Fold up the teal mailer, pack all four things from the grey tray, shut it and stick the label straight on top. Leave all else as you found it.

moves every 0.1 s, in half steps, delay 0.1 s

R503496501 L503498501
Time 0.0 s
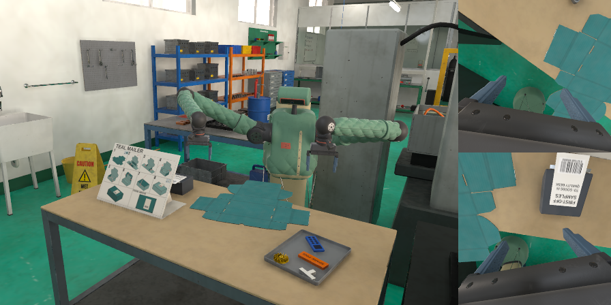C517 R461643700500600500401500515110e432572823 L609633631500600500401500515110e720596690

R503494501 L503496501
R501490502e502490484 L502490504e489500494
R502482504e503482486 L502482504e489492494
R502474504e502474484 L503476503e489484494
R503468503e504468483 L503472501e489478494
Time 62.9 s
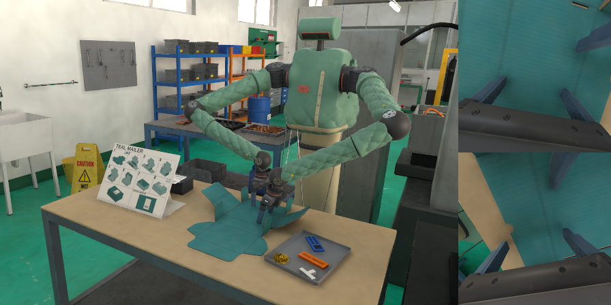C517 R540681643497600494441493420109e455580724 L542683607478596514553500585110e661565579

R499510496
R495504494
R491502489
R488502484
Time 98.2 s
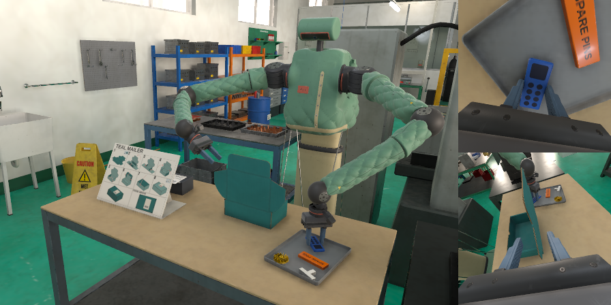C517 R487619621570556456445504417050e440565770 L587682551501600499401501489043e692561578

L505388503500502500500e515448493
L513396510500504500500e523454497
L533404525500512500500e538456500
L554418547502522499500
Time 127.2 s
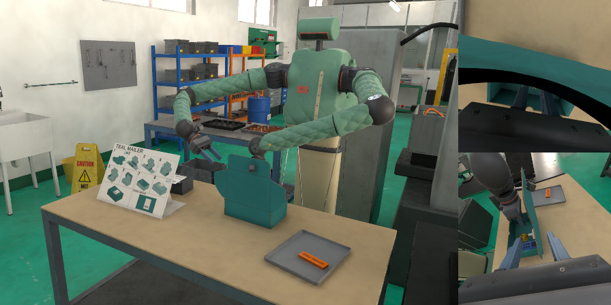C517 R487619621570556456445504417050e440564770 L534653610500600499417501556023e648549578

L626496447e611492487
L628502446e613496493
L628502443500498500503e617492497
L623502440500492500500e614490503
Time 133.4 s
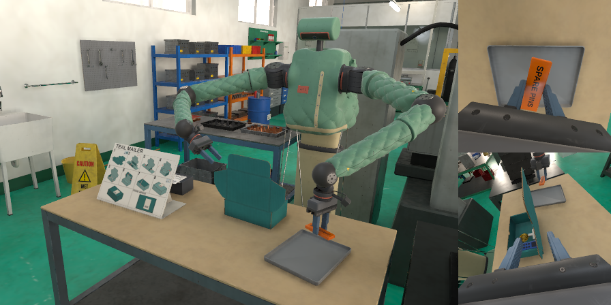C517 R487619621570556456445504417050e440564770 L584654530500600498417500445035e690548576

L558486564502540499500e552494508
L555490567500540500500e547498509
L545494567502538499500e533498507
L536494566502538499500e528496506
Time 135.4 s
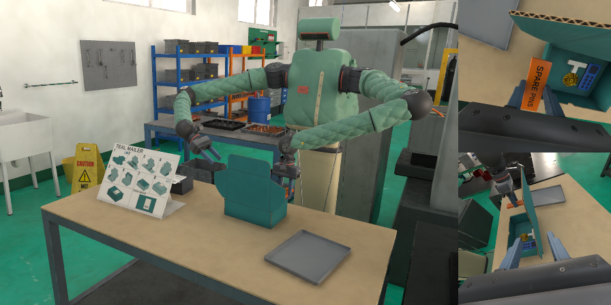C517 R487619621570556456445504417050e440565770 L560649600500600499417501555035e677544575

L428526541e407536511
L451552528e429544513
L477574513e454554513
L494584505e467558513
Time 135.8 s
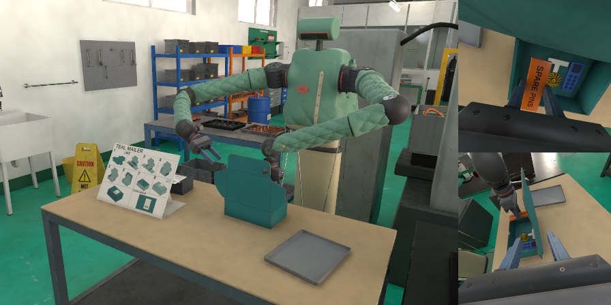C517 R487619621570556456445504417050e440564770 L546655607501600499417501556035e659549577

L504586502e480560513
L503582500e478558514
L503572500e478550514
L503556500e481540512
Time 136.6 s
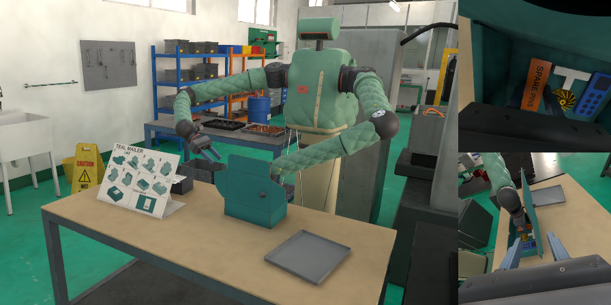C517 R487619621570556456445504417050e440564770 L545682608500600499417501556035e653565580

hold
hold
L501496502500500500510
L501496502500500500509
hold
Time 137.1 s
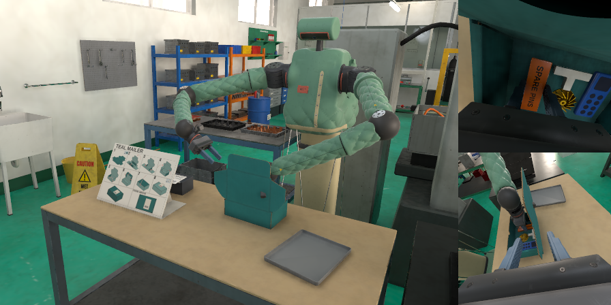C517 R487619621570556456445504417050e440564770 L545682608500600499417501556035e653565580

hold
L504494502
L504476502
L503452500
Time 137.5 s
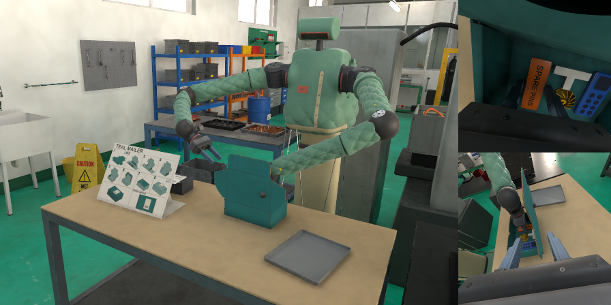C517 R487619621570556456445504417050e440564770 L545682608500600499417501556044e653565580

L502422499e501464492
L503400500e509450488
L504390499500502503500e511446489
L510392497499506506497e524448489
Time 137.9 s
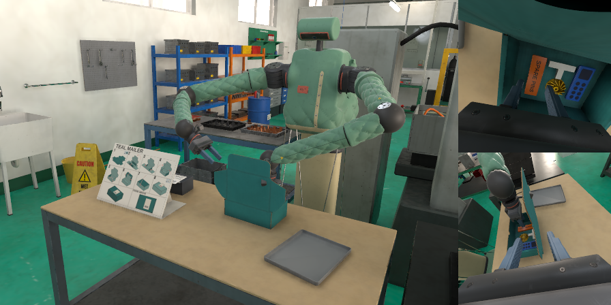C517 R487619621570556456445504417050e440565770 L545665608500600499417500556044e655557578

L528410483498520514500e559456487
L547430469496534524497e593468489
L562454459495544532500e619482493
L565468457494548535497e630492500
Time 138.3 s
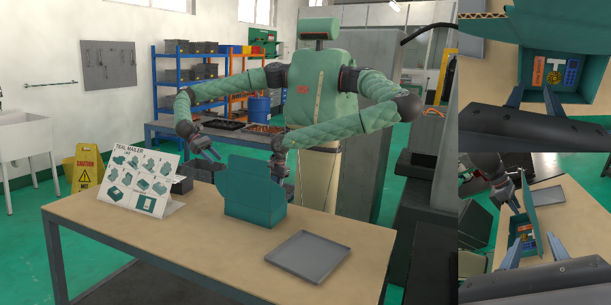C517 R487619621570556456445504417050e440564770 L551649604487599498428492569038e669546575

L565474457496550536500e633500508
R504500499500500500497 L564476458496550536497e631502515
R518516491 L562476459496550536500e620502520
R535530480 L558476460494550538497e608504525
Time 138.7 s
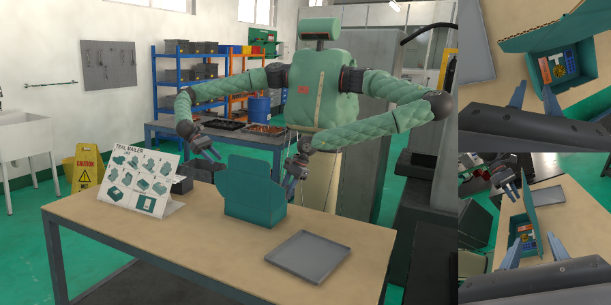C517 R488620620570556456445504417050e440565770 L564644595462593504460480590032e698544577

R544536476500500500495 L542478460494546535500
R543534474 L528482455495542532500
R539530475500502503496 L508484455495540529500e535540516
R538530478 L493486452495540529500e522568516
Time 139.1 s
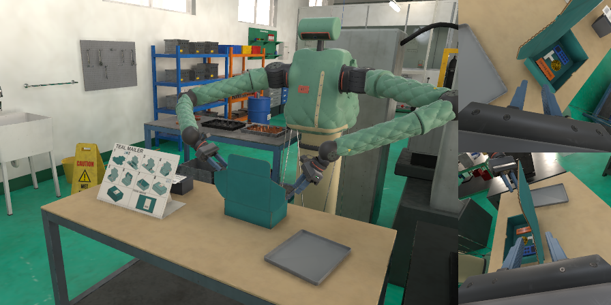C517 R496627615570556456445504417040e442569764 L572640586444582515496479598029e718545581

R538528480500500500480 L480488452496540531496e501578512
R536528482 L465490446495542532500e478584507
R534524481500500500487 L452488439494546535500e450586501
R521514488 L444494442494546535500
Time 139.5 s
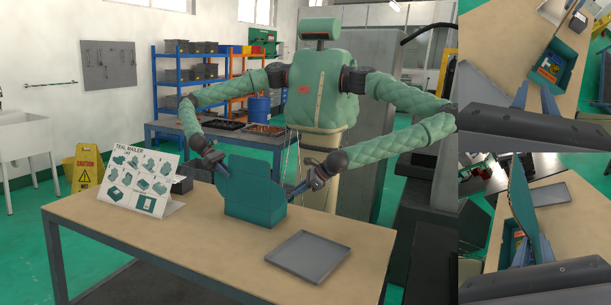C517 R503633611570556456445504417020e444573758 L568638576436571529524483596025e721558584

R510504497500500500495 L440498446494546535500
R501496502 L437514478494532525500
L440530517495516514500
L459528529e446532499
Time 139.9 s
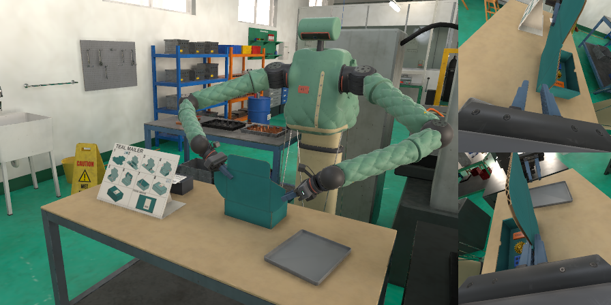C517 R506635609570557456445504417003e444574755 L556639565433558547554495584025e708574585

L484512518e468514497
hold
L504498502
hold
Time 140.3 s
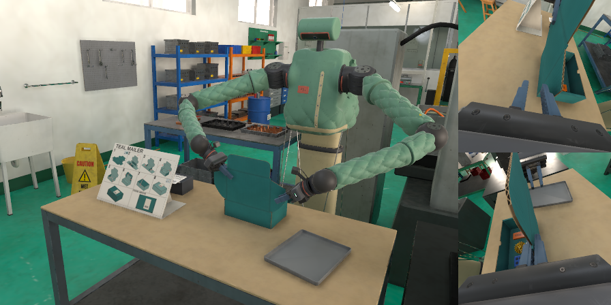C517 R506635609570557456445504417003e444574755 L550643569433557547556497583025e703577584

hold
L512496516500500500512
L520496532500500500524
L520496545
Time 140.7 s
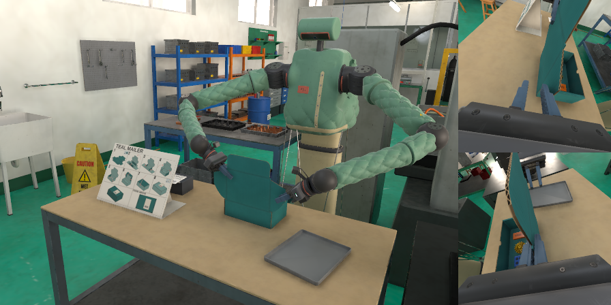C517 R505635609570557456445504417003e444574755 L551643570433557547556497583025e704577585

L507494551500500500529e498502501
L491496550e486502498
L477496548e474506495
L472498545e469512496
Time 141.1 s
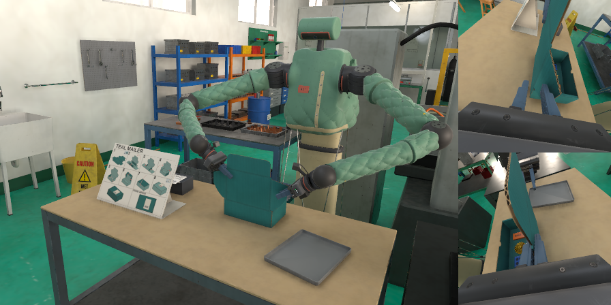C517 R505635610571557458446504416003e444574755 L552642579433557547555497583035e708576585

L471498538500500500504e466510496
L475498530e466510496
L478498524500500500486e468512497
L478496520e468512497
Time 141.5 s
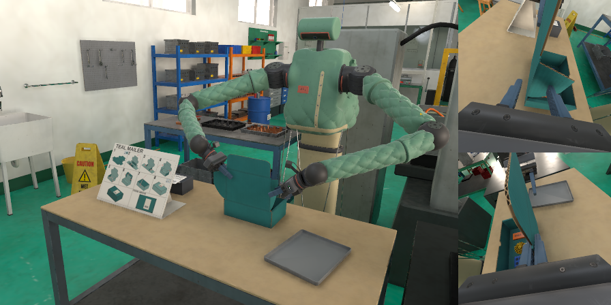C517 R505635610570557457445504416003e444574755 L547642586433557547555497583041e704576584

L475496520501500502489e462512497
L473498514
L473498508500500500488
L477498506
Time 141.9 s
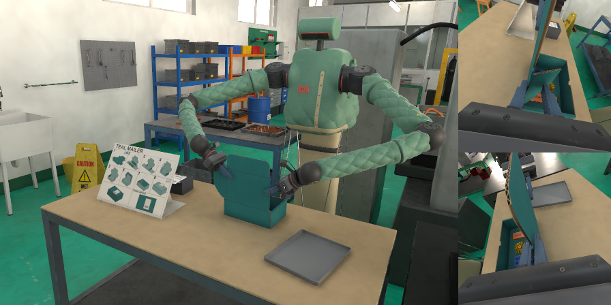C517 R505635610570557456445504417003e444574756 L542642589433557548556496583021e700577584

L481498505500500500481
L487498503498506501500
L490498503501512502500
L492498503501510502500
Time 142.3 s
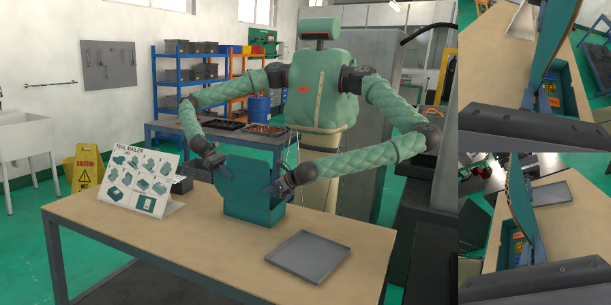C517 R505635610570557457445504416003e444574756 L539642589433557548557497582006e697577583

L494498505
hold
hold
R507496499499498498519
R499498506500498500532
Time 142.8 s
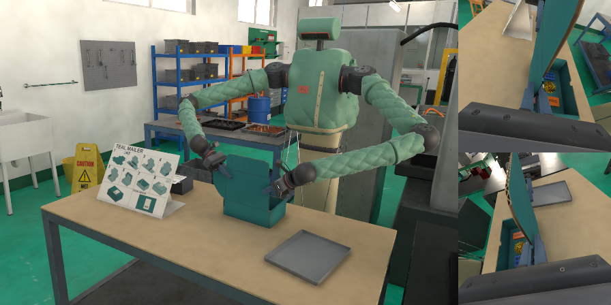C517 R505635610570557456445504417003e444574756 L538642589435557551560496580006e695578583

R474502535501502504500
R445510563503512508526e489482554
R432524563510530513500e485468562
R440532540515546516500e486456537
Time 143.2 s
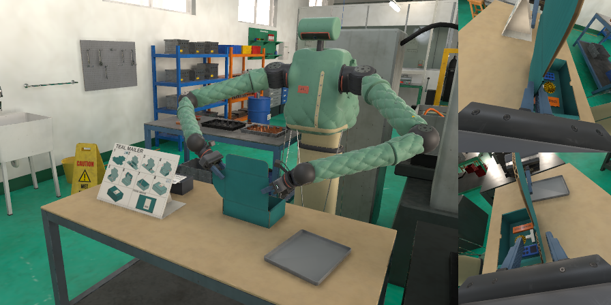C517 R497637618565560454440504420045e443572763 L537642589435556552560497580006e694579583

R466524519515548516500e487454510
R490508510514546512500e489452493
R507498509513542510500
R509496511513540510500e497482490
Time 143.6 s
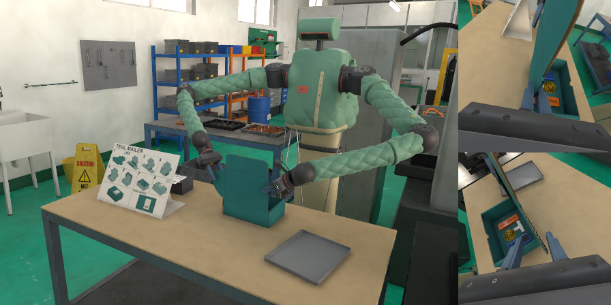C517 R491641622542571443417504444045e440561770 L537642589435556551560496580006e694579584

R511496511515542509500e503518495
R514498512515546506500e510550497
R513498510515548506500e515566493
R516500508514552505500e518570484
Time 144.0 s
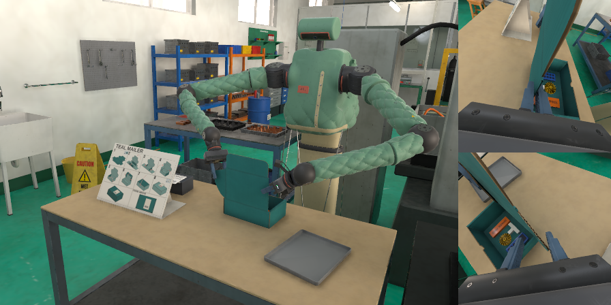C517 R493641624520578441404503472045e440562771 L537642589436556552561497579006e694579584

R523500507514560505500e519564465
R532502505512568503500e519560447
R540504499511574501500e525562428
R545506496508572501500e529564417
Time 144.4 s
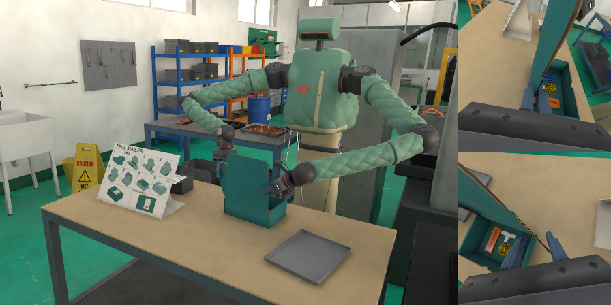C517 R496642625497583445400502509046e443574768 L538642589436556552561496579006e694579584

R550506489504562502500e532560411
R550504486501542502500
R550490486498508501500
R547480491497472502500
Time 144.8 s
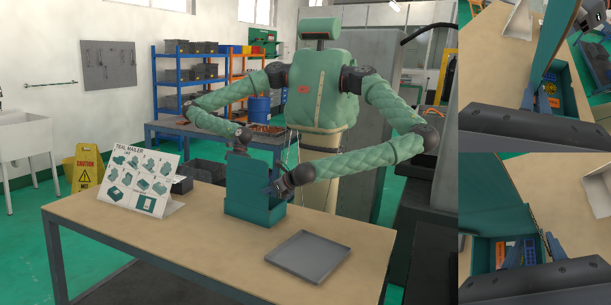C517 R506643623474585454414501550046e448584754 L538642589435556552561496580006e694579584

R531478501494442502500
R515480509490424500500e472450552
R500482516488416497500
R495484517485416497500
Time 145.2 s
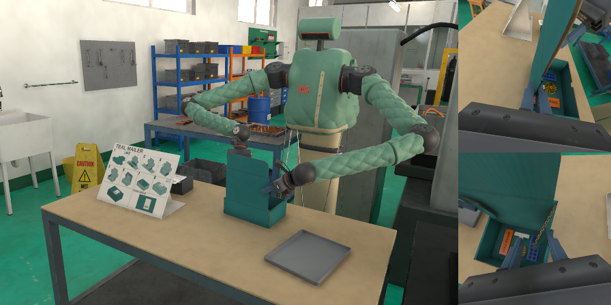C517 R511639623495582443401501511046e446580758 L538642589435556552560497580006e694579584

R494488512486426495500
R493490508488438494500
R495492506491446495500
R496496511492448493500e489456493 L504498505495498504500
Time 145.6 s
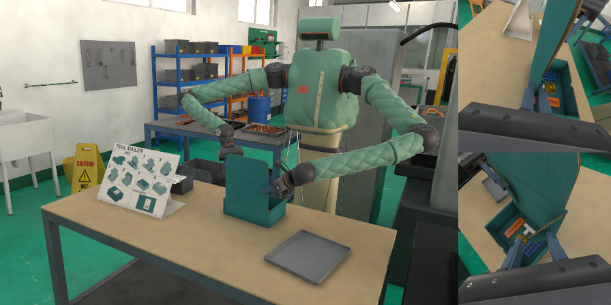C517 R509638625527576441408503462045e441568769 L538642589435557551560496580006e694579584

R498500514494448495500e492464486 L509498511488498507500
R501502517494448495491e500498490 L512498516485496509500
R506508523498448497500e507528489 L514500522480496513500
R508512527501450502487e508532481 L515502526474498518500
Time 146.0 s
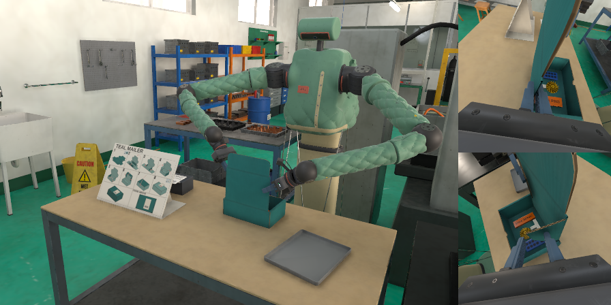C517 R508638628549573451427503432036e440562770 L539642591431557545558506581006e697578584

R511514524504460505500e505518471 L518504529466500521500
R514520522505474506488e505516471 L519508528464502523500
R512524519506486508500e503510475 L518510526464502523500
R514528517507494509488 L518514526464500523500
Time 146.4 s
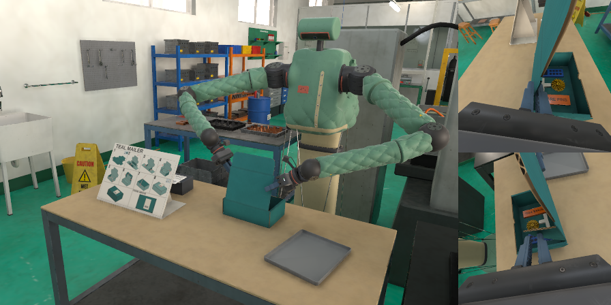C517 R509642633557575466445503416012e441565768 L542644596423555532555533577006e705578585

R511530514506498511500 L518518526463500521500e514502505
R513534513506500511500 L515520526462500522500
R511534514506500511500 L514522527463502521500e511522511
R512534516507500509500 L514524525465502520500
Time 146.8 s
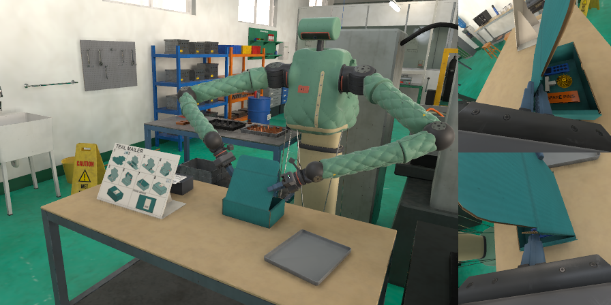C517 R511648636552580470446503416000e441565766 L545647601414547518547560565006e711577586

R511526514506500508500 L513520520473500514500e520566532
L508512514485500507500e506538518
Le489504499
hold
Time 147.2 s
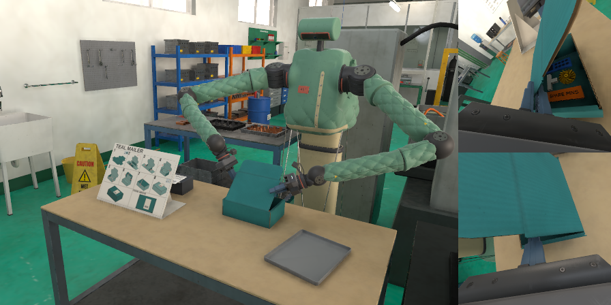C517 R512653638549583473446504416000e441566765 L547650603410542512541573554006e717588593

L498500504500500500500
hold
hold
R485468527 L502506509491500505500
R471436551497500502500 L504512512483500511500
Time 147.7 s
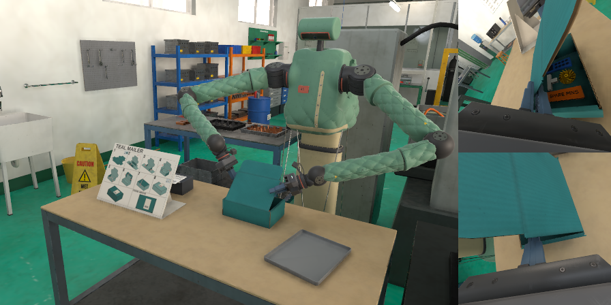C517 R512653638549583473446504416000e441566764 L547650603410541512541573554006e717588593

R481414560493502513500 L507516515480500513500
R508410552489502521500 L507514512481498512500
R532412538487502528500 L506510508488498507500
R547420524485502532500e496470501
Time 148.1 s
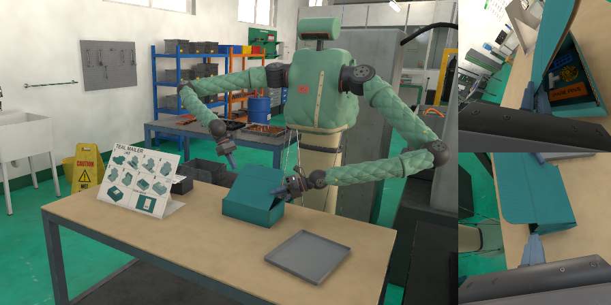C517 R510636650540586467445493416000e439558778 L548652605407535506534583544006e721600601

R567436498485502529500e496486462
R582458472488502524500e500510419
R591482451492502516500e507524383
R590496440494502512500
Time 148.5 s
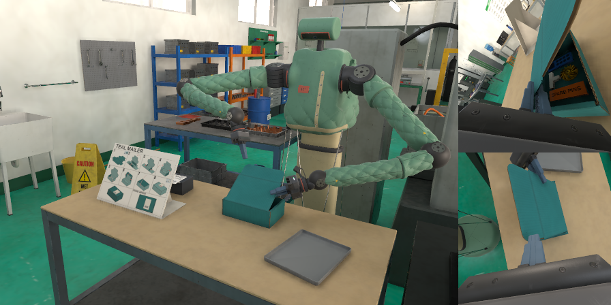C517 R524625648522588459447475419000e438555773 L548653605406534506534584543005e722602602

R594502435495500509500
R590504437496500508500
R589504438496500508500
R583510440496502508500e538530376
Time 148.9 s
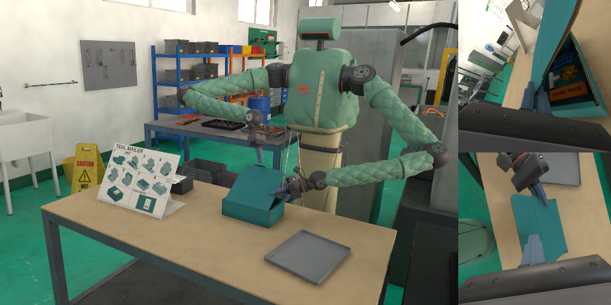C517 R541626634516588456449469420000e442561748 L548653605406534506533584543005e722602602

R571524452497502505500e538534399
R552536469498500504500
R538544500
R527544525
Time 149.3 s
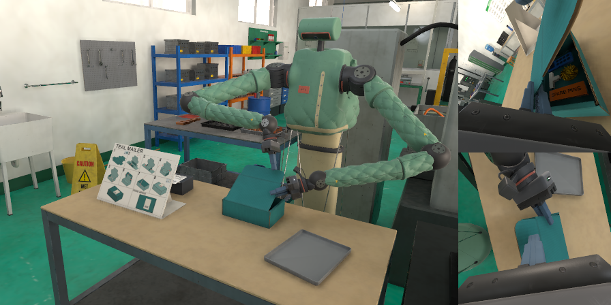C517 R555632625512588455449466421000e449568728 L548653605406534506533584543005e722603603

R517554532
R510564523
R502566509
R494562495
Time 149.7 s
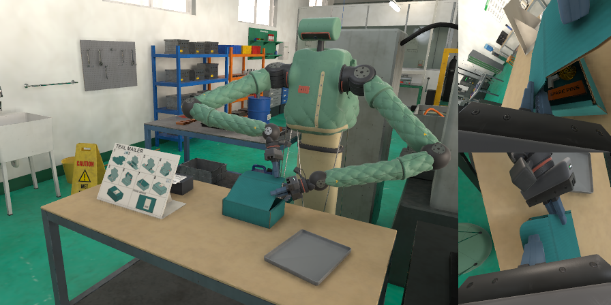C517 R558643629512588454450466421000e451576729 L548654605407535506534584542006e722603603

R488550484e508514494
R483542478
R480532475
R480528475 L501494507501500502500
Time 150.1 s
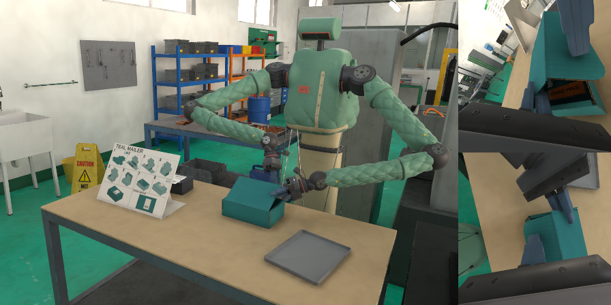C517 R556653625512588454450466421000e453580729 L548654604407535505534584542006e722603603

R487530487 L501498512493502508500
R497534502 L502508516483502514500
R505532513 L505516516476502518500
R510522515 L507518515475500517500
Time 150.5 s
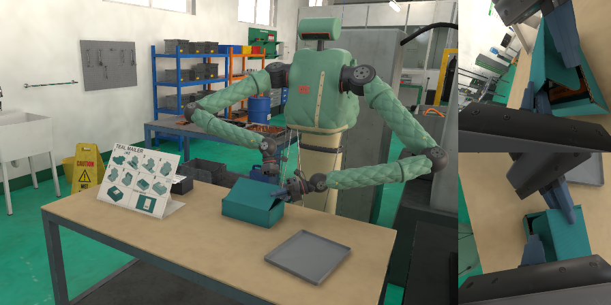C517 R554658623512588454450466421000e454583728 L548655605405531503530588536006e723608607

R506512511 L504514512483500511500
hold
hold
hold
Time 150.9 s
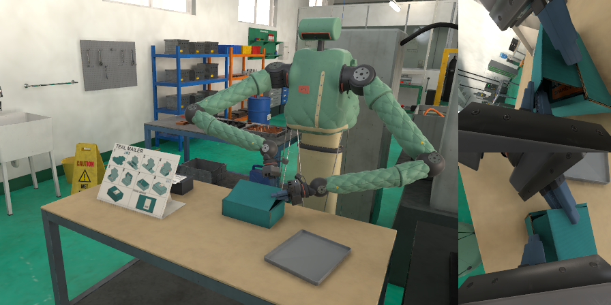C517 R556662625512588455449466421000e455585729 L549657607403524500523594526005e725616614

R505456509
R504418515e483460498
R482412509e477446506
R452438494e475450517
